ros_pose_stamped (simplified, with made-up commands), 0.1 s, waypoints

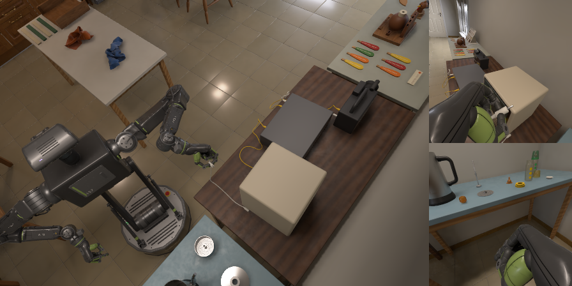R 260 -215 40, 34 56 -75, 85 -52 0, 0, tips 21 44 80, 17 48 124, 6 44 75, -10 41 66, -22 39 60. L 390 455 430, 70 -2 -71, -3 -100 0, 0, tips 19 -37 106, 18 -57 108, 7 -45 62, -10 -43 56, -22 -42 51. Base. Camera 870 298 1501, -46 19 -87, 59 80 -14
right_pose: {position: {x: 0.2602, y: -0.2154, z: 0.0398}, orientation: {x: -0.817, y: -0.457, z: -0.307, w: 0.174}}
right_gripper: {position: 0.0000}
right_thumb: {thumb_x: 0.0211, thumb_y: 0.0440, thumb_z: 0.0802}
right_index: {index_x: 0.0172, index_y: 0.0477, index_z: 0.1245}
right_middle: {middle_x: 0.0060, middle_y: 0.0435, middle_z: 0.0747}
right_ring: {ring_x: -0.0097, ring_y: 0.0406, ring_z: 0.0659}
right_little: {little_x: -0.0219, little_y: 0.0388, little_z: 0.0601}
left_pose: {position: {x: 0.3900, y: 0.4552, z: 0.4297}, orientation: {x: 0.925, y: -0.013, z: 0.379, w: 0.007}}
left_gripper: {position: 0.0000}
left_thumb: {thumb_x: 0.0186, thumb_y: -0.0371, thumb_z: 0.1055}
left_index: {index_x: 0.0185, index_y: -0.0568, index_z: 0.1078}
left_middle: {middle_x: 0.0067, middle_y: -0.0451, middle_z: 0.0624}
left_ring: {ring_x: -0.0100, ring_y: -0.0430, ring_z: 0.0557}
left_little: {little_x: -0.0217, little_y: -0.0416, little_z: 0.0507}
base: {forward: 0.0000, left: 0.0000, turn_left: 0.000}

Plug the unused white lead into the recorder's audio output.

right_pose: {position: {x: 0.2608, y: -0.2161, z: 0.0394}, orientation: {x: -0.814, y: -0.460, z: -0.309, w: 0.175}}
right_thumb: {thumb_x: 0.0224, thumb_y: 0.0454, thumb_z: 0.0811}
right_index: {index_x: 0.0167, index_y: 0.0478, index_z: 0.1245}
right_middle: {middle_x: 0.0060, middle_y: 0.0439, middle_z: 0.0748}
right_ring: {ring_x: -0.0097, ring_y: 0.0406, ring_z: 0.0658}
right_little: {little_x: -0.0221, little_y: 0.0384, little_z: 0.0608}
left_pose: {position: {x: 0.3903, y: 0.4551, z: 0.4293}, orientation: {x: 0.926, y: -0.013, z: 0.378, w: 0.007}}
left_thumb: {thumb_x: 0.0221, thumb_y: -0.0618, thumb_z: 0.0873}
left_index: {index_x: 0.0255, index_y: -0.0299, index_z: 0.0848}
left_middle: {middle_x: 0.0067, middle_y: -0.0444, middle_z: 0.0632}
left_ring: {ring_x: -0.0101, ring_y: -0.0433, ring_z: 0.0555}
left_little: {little_x: -0.0210, little_y: -0.0408, little_z: 0.0514}
base: {forward: 0.0001, left: -0.0004, turn_left: 0.000}
